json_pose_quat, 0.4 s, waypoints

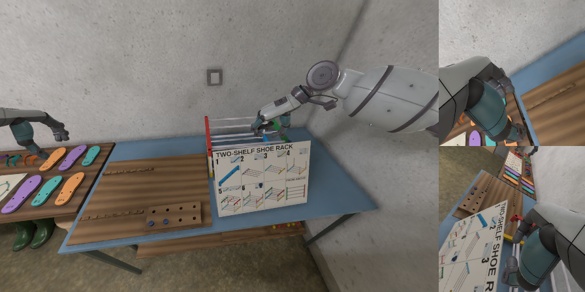R 606 -250 308, 1 2 -100, 19 98 2, 16, tips 24 32 134, 26 83 135, 9 55 92. L 618 511 336, -2 -2 -100, -100 -1 3, 70, tips 21 -13 153, 30 -103 154, 6 -103 155. Base. Head -7 43. Camera 174 -10 690, 72 -9 -69, -12 -99 0
{"right": {"position": [0.606, -0.250, 0.308], "rotation": [0.005, 0.096, 0.995, 0.011], "gripper": 0.016, "thumb": [0.024, 0.032, 0.134], "index": [0.026, 0.083, 0.135], "middle": [0.009, 0.055, 0.092]}, "left": {"position": [0.618, 0.511, 0.336], "rotation": [0.016, 0.711, -0.703, -0.001], "gripper": 0.070, "thumb": [0.021, -0.013, 0.153], "index": [0.030, -0.103, 0.154], "middle": [0.006, -0.103, 0.155]}, "base": [0.000, 0.000, 0.000], "head": [-0.121, 0.759]}

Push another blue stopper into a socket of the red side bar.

{"right": {"position": [0.551, -0.113, 0.305], "rotation": [0.006, 0.125, 0.992, 0.025]}, "left": {"position": [0.618, 0.511, 0.335], "rotation": [0.017, 0.711, -0.703, -0.002], "thumb": [0.022, -0.013, 0.153]}}
